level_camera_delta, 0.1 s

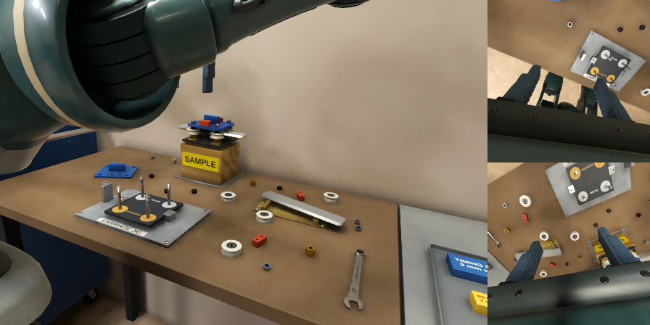R -105 59 657, 0 100 0, -82 0 57, 82. L -367 79 752, 0 100 0, 98 0 -21, 80. Base. Camera 365, 2 32 95, 100 -6 0

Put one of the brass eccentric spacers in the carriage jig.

R539535481500519500460 L500533508500482500460
